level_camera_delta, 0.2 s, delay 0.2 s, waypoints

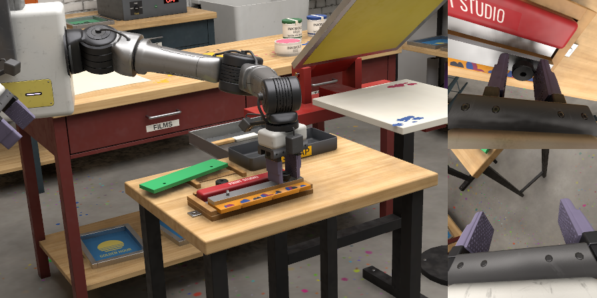R -435 410 1430, 63 77 5, -2 9 -100, 94. L 97 557 1490, 1 100 0, 80 -1 60, 37. Camera 608, -2 32 95, 100 6 0

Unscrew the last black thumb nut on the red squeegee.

R500500500500500500500 L500500500500500501479
